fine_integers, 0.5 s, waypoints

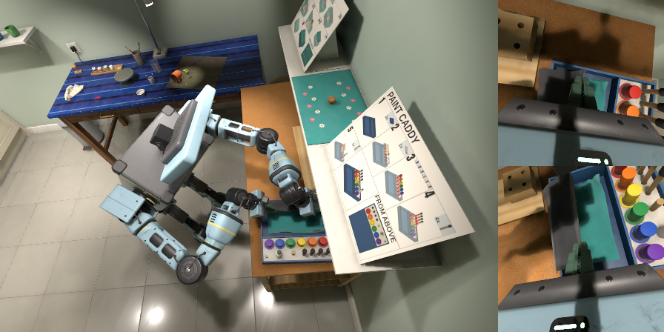R 548 48 95, 58 30 -76, 47 -88 0, 2. L 722 134 94, 50 26 -82, 47 -89 0, 2. Base. Camera 752 -309 1127, -33 43 -84, 88 46 -12
54816,4770,9488,-27221,-6763,-10053,209,72249,13439,9434,-27875,-6870,-8638,222,0,0,0

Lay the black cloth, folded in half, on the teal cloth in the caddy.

56657,1219,6488,-27276,-6849,-9825,34,74090,9888,6434,-27881,-6951,-8586,18,14,-31,-3
